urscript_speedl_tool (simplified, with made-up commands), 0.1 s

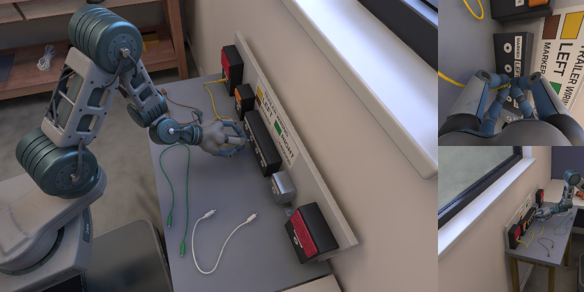R 73 677 460, 83 50 24, 53 -61 -59, 9, tips 0 -18 157, 11 0 154, 0 10 154, -17 0 156. Base. Camera 1556, 0 84 54, 100 0 0

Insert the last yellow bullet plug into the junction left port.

speedl(in_tool([0.006, -0.019, 0.019, 0.10, -0.12, -0.03]), a=5)
rq_move(254)
set_thumb([0.000, 0.000, 0.000])
set_index([0.000, 0.000, 0.000])
set_middle([0.000, 0.000, 0.000])
set_ring([0.000, 0.000, 0.000])
set_base([0.000, 0.000, 0.00])
